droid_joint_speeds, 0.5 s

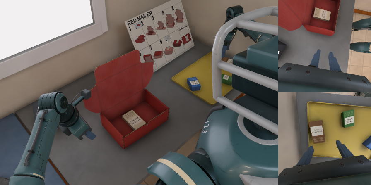R joints 80 60 -68 46 -103 97 -38, 500 -586 105, -2 0 -100, -38 92 1, 74. L joints 87 66 -79 107 108 -84 -49, 432 245 162, 0 -38 -93, -100 0 0, 28. Torso joints 297. Base. Camera -74 416 836, 57 -44 -69, -61 -79 -1

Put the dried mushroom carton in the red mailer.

[0.05, -0.08, -0.01, -0.25, -0.05, -0.02, -0.01, 0.32, 0.00, 0.00, 0.00, 0.00, 0.00, 0.00, 0.00, 0.75, 0.000, 0.000, 0.000, 0.000]
